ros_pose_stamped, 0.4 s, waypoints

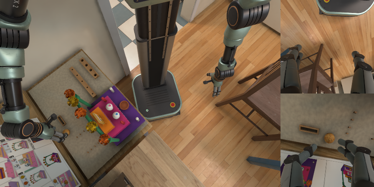R 273 -584 856, 0 0 -100, 70 71 0, 54, tips 0 -36 146, 12 35 147, -12 35 147. L 144 333 625, -4 12 -99, -100 1 4, 126, tips 0 75 145, 12 -74 147, -12 -74 147. Base. Camera 408 -146 1592, -31 0 -95, 21 98 -7
right_pose: {position: {x: 0.2729, y: -0.5837, z: 0.8556}, orientation: {x: 0.380, y: 0.925, z: -0.001, w: 0.000}}
right_gripper: {position: 0.0544}
right_thumb: {thumb_x: 0.0000, thumb_y: -0.0360, thumb_z: 0.1456}
right_index: {index_x: 0.0115, index_y: 0.0355, index_z: 0.1468}
right_middle: {middle_x: -0.0115, middle_y: 0.0354, middle_z: 0.1468}
left_pose: {position: {x: 0.1440, y: 0.3333, z: 0.6246}, orientation: {x: -0.702, y: 0.710, z: 0.057, w: 0.031}}
left_gripper: {position: 0.1261}
left_thumb: {thumb_x: 0.0000, thumb_y: 0.0751, thumb_z: 0.1455}
left_index: {index_x: 0.0115, index_y: -0.0741, index_z: 0.1465}
left_middle: {middle_x: -0.0115, middle_y: -0.0741, middle_z: 0.1465}
base: {forward: 0.0000, left: 0.0000, turn_left: 0.000}

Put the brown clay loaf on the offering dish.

right_pose: {position: {x: 0.2739, y: -0.5765, z: 0.8117}, orientation: {x: 0.384, y: 0.923, z: -0.001, w: 0.000}}
right_gripper: {position: 0.0541}
right_thumb: {thumb_x: 0.0000, thumb_y: -0.0363, thumb_z: 0.1457}
right_index: {index_x: 0.0115, index_y: 0.0357, index_z: 0.1468}
right_middle: {middle_x: -0.0115, middle_y: 0.0351, middle_z: 0.1467}
left_pose: {position: {x: 0.1442, y: 0.3332, z: 0.6246}, orientation: {x: -0.702, y: 0.710, z: 0.056, w: 0.031}}
